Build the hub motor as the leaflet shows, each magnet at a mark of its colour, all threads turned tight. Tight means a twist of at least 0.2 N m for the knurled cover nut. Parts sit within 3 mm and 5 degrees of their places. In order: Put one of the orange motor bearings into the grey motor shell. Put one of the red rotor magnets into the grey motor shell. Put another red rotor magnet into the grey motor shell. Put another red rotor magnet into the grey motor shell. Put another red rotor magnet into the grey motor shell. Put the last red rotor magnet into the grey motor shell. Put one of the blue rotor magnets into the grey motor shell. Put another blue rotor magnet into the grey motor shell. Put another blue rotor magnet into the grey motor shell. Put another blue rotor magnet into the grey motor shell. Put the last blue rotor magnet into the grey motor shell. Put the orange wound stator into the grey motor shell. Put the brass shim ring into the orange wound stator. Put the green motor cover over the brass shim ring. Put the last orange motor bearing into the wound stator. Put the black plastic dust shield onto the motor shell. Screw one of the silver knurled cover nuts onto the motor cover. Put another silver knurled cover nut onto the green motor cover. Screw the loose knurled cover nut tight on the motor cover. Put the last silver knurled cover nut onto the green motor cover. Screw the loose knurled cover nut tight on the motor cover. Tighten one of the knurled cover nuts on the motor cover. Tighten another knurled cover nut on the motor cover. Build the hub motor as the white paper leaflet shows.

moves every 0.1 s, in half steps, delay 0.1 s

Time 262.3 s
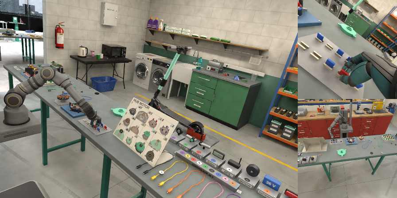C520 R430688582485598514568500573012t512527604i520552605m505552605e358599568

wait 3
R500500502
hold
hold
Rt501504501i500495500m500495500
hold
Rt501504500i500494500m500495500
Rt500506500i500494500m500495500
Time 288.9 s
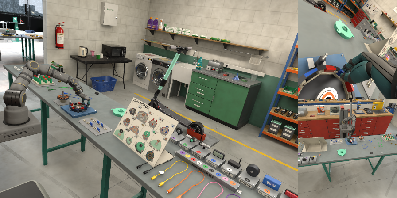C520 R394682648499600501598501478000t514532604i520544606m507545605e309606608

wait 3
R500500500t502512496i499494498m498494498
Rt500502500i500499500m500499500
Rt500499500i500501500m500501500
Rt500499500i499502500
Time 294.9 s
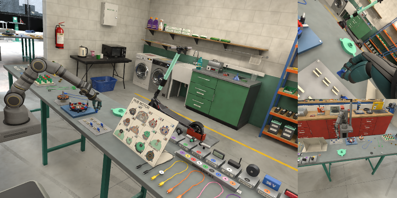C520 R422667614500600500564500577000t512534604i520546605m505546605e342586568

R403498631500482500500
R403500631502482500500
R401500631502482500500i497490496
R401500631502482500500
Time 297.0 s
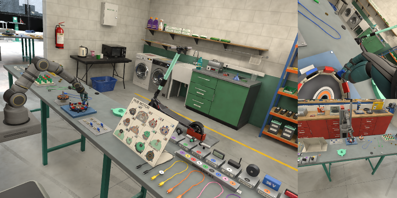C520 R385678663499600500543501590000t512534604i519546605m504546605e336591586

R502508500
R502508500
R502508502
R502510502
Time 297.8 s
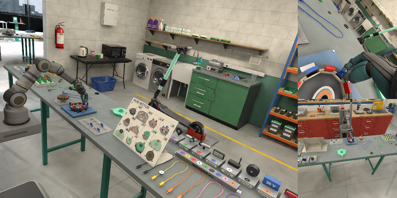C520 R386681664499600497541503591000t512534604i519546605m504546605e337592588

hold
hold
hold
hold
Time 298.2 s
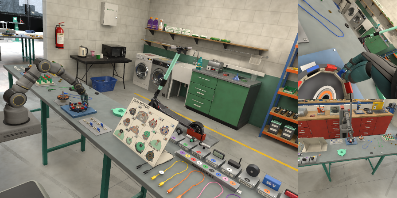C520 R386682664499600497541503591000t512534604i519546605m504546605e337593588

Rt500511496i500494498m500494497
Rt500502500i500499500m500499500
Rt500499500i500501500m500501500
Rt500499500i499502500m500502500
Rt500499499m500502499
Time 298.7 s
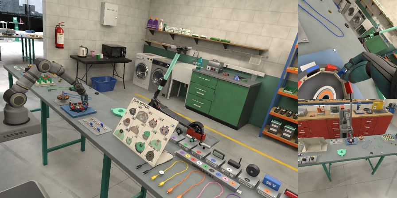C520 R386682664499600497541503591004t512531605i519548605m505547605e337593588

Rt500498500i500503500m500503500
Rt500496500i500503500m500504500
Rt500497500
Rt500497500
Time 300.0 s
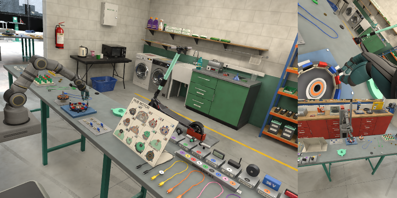C520 R391670654499600499545502589013t512527605i520552605m506552605e334586578

R574498348500520500500
R576500346500520498500
R576500344500520498500
R576500344500520498500
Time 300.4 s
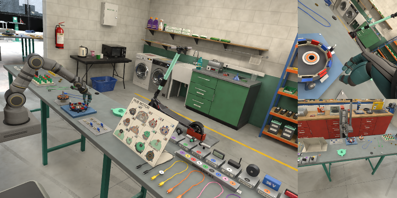C520 R402669631499600499554501584013t512527605i520552605m506552605e334583569

R576500344502520500500
R576500346502520500500
R574508350502520500500
R567528363500518498500
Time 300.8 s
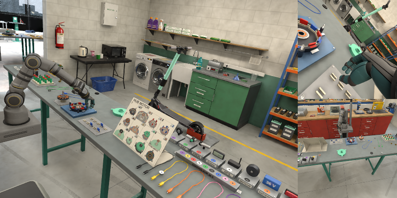C520 R413669608500600500562500578013t512527605i520552605m506552605e337582563

R554554387500514498500
R538582422
R522594453
R511588479
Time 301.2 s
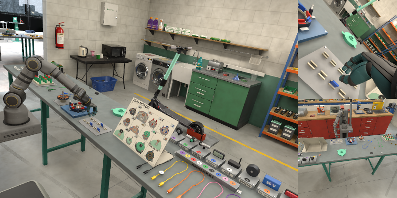C520 R421677591500600501567499574013t512527605i519552605m506552605e344586559

R504568492500502500500
R500542498
hold
hold
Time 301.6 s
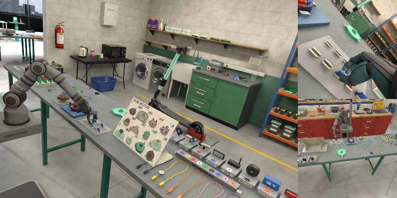C520 R422687590500600501568499573013t512527605i520552605m506552605e349589558

hold
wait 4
R502500502
hold
hold
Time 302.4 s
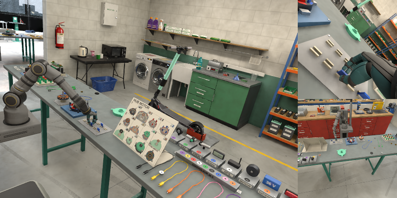C520 R422688590500600501568499573013t512527605i520552605m506552605e349589558

hold
Rt500502500i500498500m500498500
Rt500506500i501495500m500495500
hold
Rt500506500i500494500m500495500
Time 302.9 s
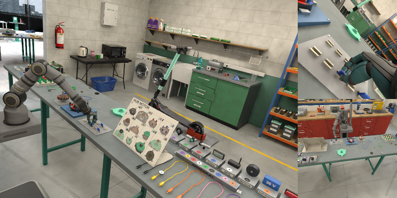C520 R422688590500600501568499573005t512531605i520548606m506548605e349589558

Rt500505500i500494500m500495500
Rt501503499i499498499m500499499
Rt501511496i498496498m499496498
Rt502519492i498493496m499493496
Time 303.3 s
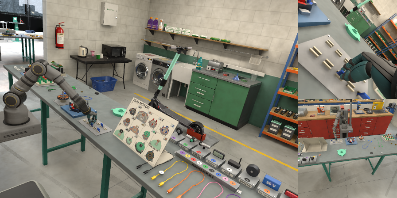C520 R422688590500600501568499573002t512532605i520546606m506546605e349589558

Rt503521491i498491496m499491495
R500498500i498490496
R500494500m499490495
R500474500
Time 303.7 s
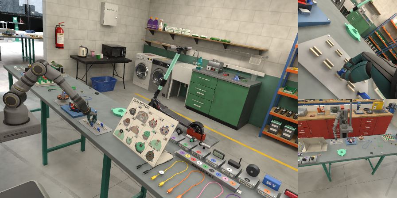C520 R422688590500600501568499573000t512534604i520546605m505546605e349589558

R500450502i498490496
R498422504498498500500
R491402512500494500500
R476402533500480500500
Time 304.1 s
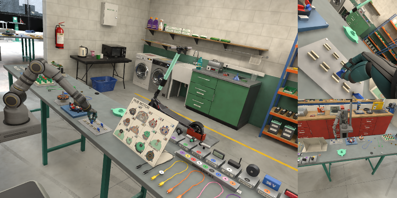C520 R422679590501600500568499574000t512534604i521546605m505546605e344586559

R455414560500464500500
R435442587500446500500
R418468608500432500500
R410486620500424502500
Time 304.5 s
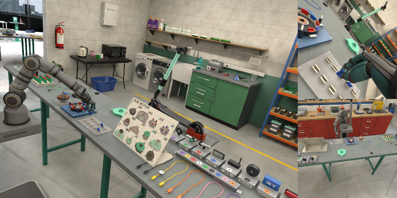C520 R414668601501600500550499587000t512534604i521546605m505546605e337583560

R405496625500420502500
R405500627500420502500
R405500629502420500500
R405500629502418500500
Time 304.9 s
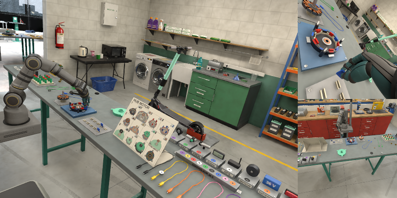C520 R400667620500600500510500599000t512534604i521546605m505546605e338583564

R405500629502418500500
R405500627502418502500e525528555
R403500627502420502500
R403500627502420502500
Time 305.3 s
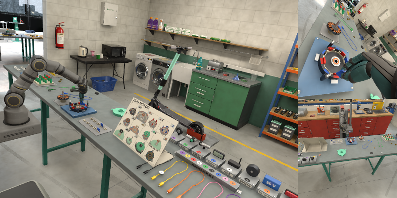C520 R385667639499600501468499595000t512534604i521546605m505546605e342587571

R405504625500422502500
R418518610500430500500
R433536589500444500500
R455552558502462500500
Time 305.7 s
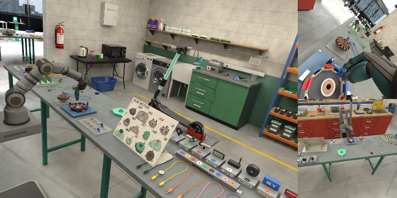C520 R372669656499600500435499576000t512534604i521546605m505546605e346595582

R474560533
R489550513
hold
R500514500
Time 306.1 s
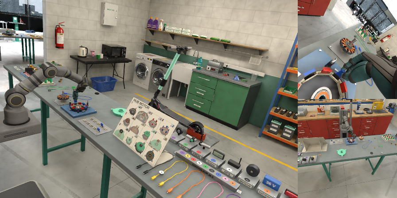C520 R369677661499600501429498570000t512534604i521546605m505546605e349600586

hold
hold
hold
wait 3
Rt502519492i497489496
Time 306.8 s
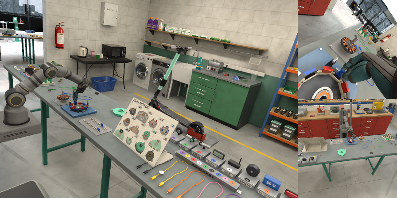C520 R369678661499600501429498570000t512534604i521546605m505546605e349600586

R500498498
hold
hold
hold
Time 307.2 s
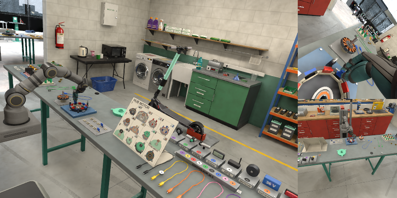C520 R369678660499600501429498570000t512533604i521545606m505546605e349600586

hold
R502500498500504502500
R502500498500508502500
R502504498
R500506498
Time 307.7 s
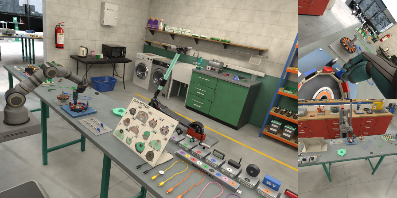C520 R369678660498600501431498572000t512533604i521545606m505546605e349599586

R500508498
R500508500
R500510502
R498510502
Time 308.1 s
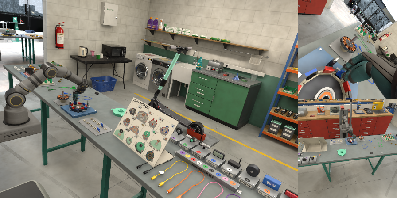C520 R369679660498600501431498573000t512533604i521545606m505546605e349600586

R498512502
R498512500
R500512500
hold
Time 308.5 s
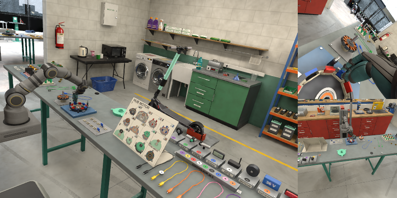C520 R369681661498600501431498573000t512533604i521545606m505546605e349600586

R502506498
hold
hold
hold
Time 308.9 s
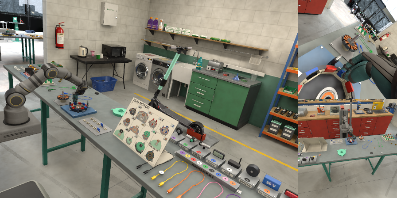C520 R369682661498600501431498573000t512533604i521545606m505546605e349601586

Rt502517493i497491496m500491496
Rt501507497i499496498m500496498
Rt500499500i500501500m499500500
Rt500499500m499501500
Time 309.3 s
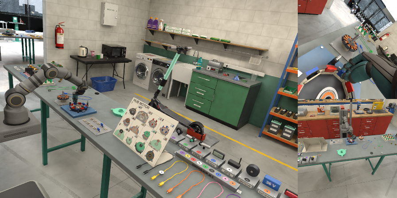C520 R369682661498600501431498573002t512532605i521546605m505546605e350601586

Rt500499500i500502500m500502500
Rt500499500i500502500m500503500
Rt500496500i500505500m500505500
Rt501496500i500505500
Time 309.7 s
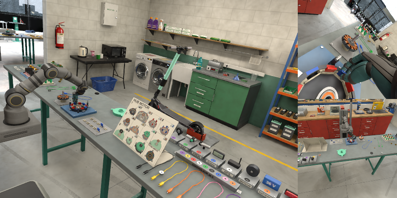C520 R369682660498600501431498573007t512530605i521548606m505550605e350601586

Rm500502500
Ri499502500
R500498500
R500478500
R502454498
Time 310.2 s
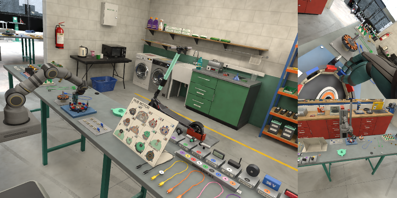C520 R369682660498600501431498573013t512527605i520552606m505552605e349601586

R515430487502508500500
R534420468502520500500
R561434441500538500500
R586458416500552500500
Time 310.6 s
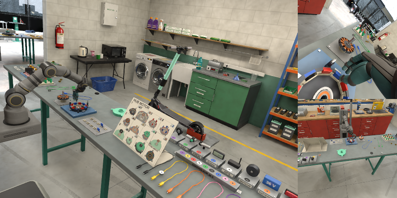C520 R371673658498600502435497576013t513527605i520552606m505552605e347595582

R605480399498562500500
R614492392498568500500
R616498388498570500500
R618498388498572500500
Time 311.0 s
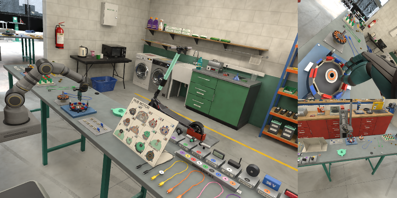C520 R386669644499600502462498592013t513527605i520552606m505552605e346590573

R618500388498572500500
R618500388498570500500
R618500388498570500500
R616500388498570498500
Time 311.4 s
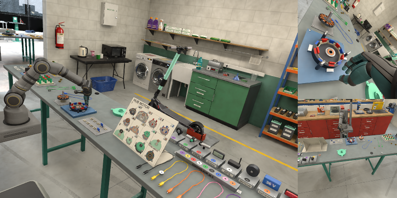C520 R404669628499600501498499600013t513527605i520552606m505552605e346589567

R618500388498572498500
R618500388498572498500
R618502388498572500500
R616504390498570500500
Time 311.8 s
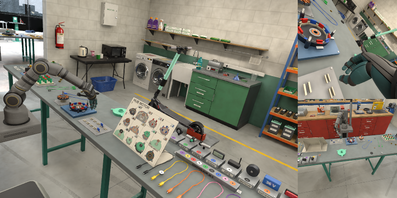C520 R421669611500600501534499594013t513527605i520552606m505552605e348589564

R605522399500564500500e534526500
R591546415500554500500
R565574439500538500500
R540590462498524498500
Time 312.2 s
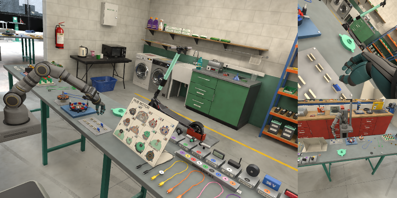C520 R437673596499600501562500578013t513527605i520552606m505552605e354594564

R519588481
R506574492
R502552498
hold
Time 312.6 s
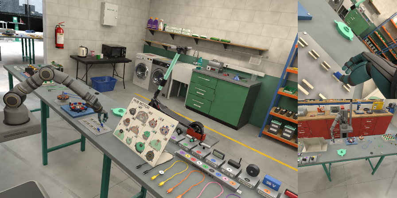C520 R441685593500600500568500573013t513527605i520552606m505552605e359599563

hold
hold
hold
hold
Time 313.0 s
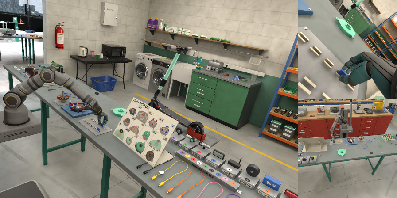C520 R441688593500600500568500573013t513527605i520552606m505552605e360599563

hold
hold
R498500502
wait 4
Rt500506500i500495500m501495500
Ri500494500
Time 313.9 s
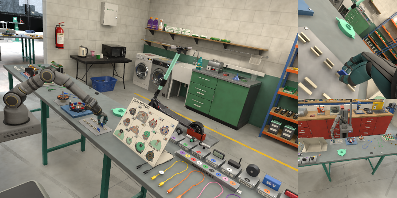C520 R441688593500600500568500573013t513527605i520552606m505552605e359599563

Rt500506500i500494500m500494500
Rt500506500i500494500m500494500
Rt500503499m500497499
R500498500t501510496i499495497m499496497
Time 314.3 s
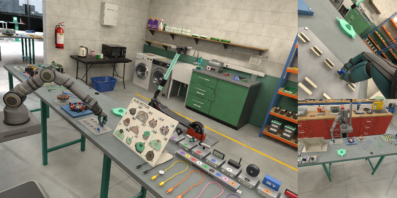C520 R441688593500600500568500573002t512531606i520546606m506546606e359599563

R500488500t502518492i498492496m499493495
R500462500t503522490i498491495m499491495
R498434502t503520491
R494406506i497490495
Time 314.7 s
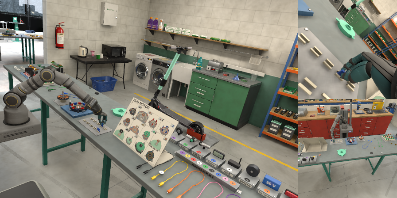C520 R441686593500600500568500573000t513534604i521546605m505546605e358598563

R479398515500502500500i497490496m499490495
R452406534502506500500
R423426554502512500500
R396454573502514498500
